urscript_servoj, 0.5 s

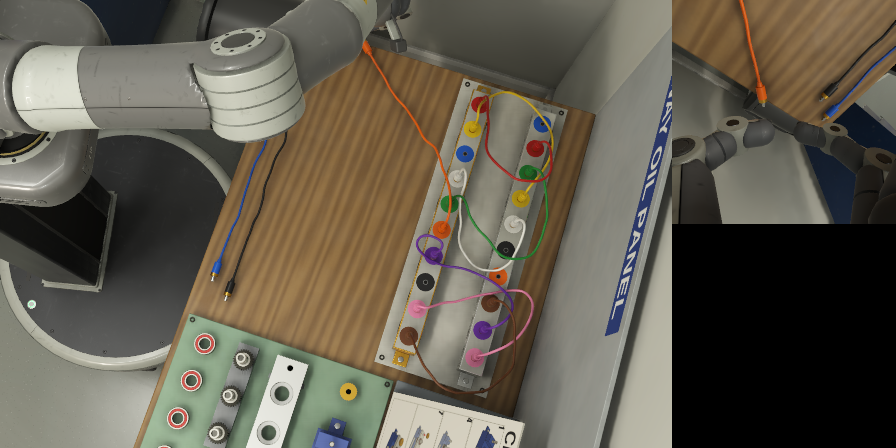R joints 9 64 55 95 149 -71 59, 517 280 82, -19 0 -98, -90 -41 17, 17, tips 0 -21 158, 30 125 157, 0 19 160, -30 125 157. Torso joints 871. Base. Camera 543 -364 1408, -2 23 -97, 99 10 0
servoj([0.1628, 1.1241, 0.9634, 1.6646, 2.6030, -1.2446, 1.0267])
rq_move(227)
set_thumb([0.000, -0.021, 0.158])
set_index([0.030, 0.125, 0.157])
set_middle([0.000, 0.019, 0.160])
set_ring([-0.030, 0.125, 0.157])
set_torso([0.871])
set_base([0.000, 0.000, 0.0000])

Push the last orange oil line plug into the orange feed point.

servoj([0.1245, 1.1212, 0.9269, 1.6064, 2.6509, -1.2026, 1.1568])
rq_move(226)
set_ring([-0.030, 0.126, 0.157])
set_base([0.000, 0.000, -0.0003])
